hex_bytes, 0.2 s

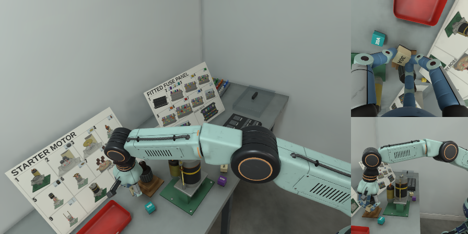R -224 660 484, -13 97 18, -57 -22 79, 14, tips 0 -35 146, 4 3 145, -6 3 144. Base. Camera 774, -6 60 79, 100 10 0

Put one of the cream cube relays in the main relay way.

6DD88D5977FB80C7DBC1E80080080080080080080280280F800800800
